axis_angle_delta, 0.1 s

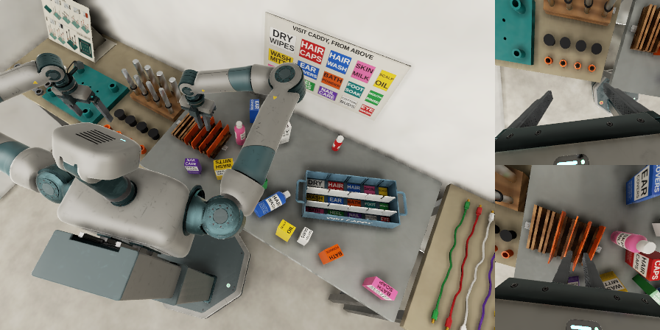R 494 0 929, -1 -1 -100, -13 -99 1, 26. L 401 432 1004, 0 0 -100, 0 -100 0, 128. Base. Camera -82 -362 1890, 41 13 -90, 24 -97 -3

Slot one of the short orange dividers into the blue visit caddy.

right position: 1.7 5.4 -1.7; rotation: 0.04 -0.10 -0.99 8.7
left position: 0.0 0.0 0.0; rotation: -0.98 -0.22 0.03 0.1
base: 0.0 0.0 0.0
